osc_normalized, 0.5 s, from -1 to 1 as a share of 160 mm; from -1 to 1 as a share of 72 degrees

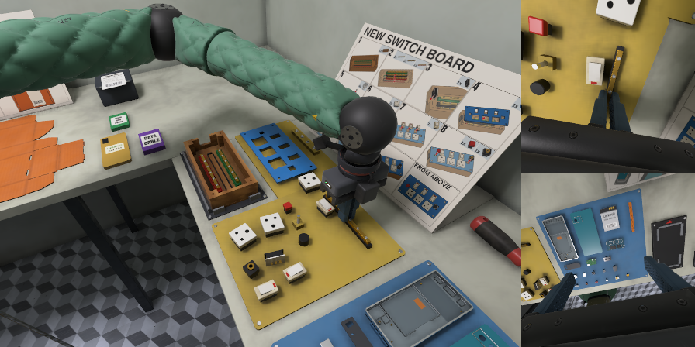R 703 -315 233, 0 0 -100, 0 -100 0, 110. L 756 44 21, 0 0 -100, 100 -1 0, 6. Base. Camera 459 -242 489, 28 69 -67, 90 -42 -6

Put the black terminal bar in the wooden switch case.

[0.003, 0.001, -0.001, 0.000, 0.000, 0.000, -1.00, -0.027, 0.045, 0.196, 0.004, 0.000, 0.003, 1.00, 0.000, 0.000, 0.000]
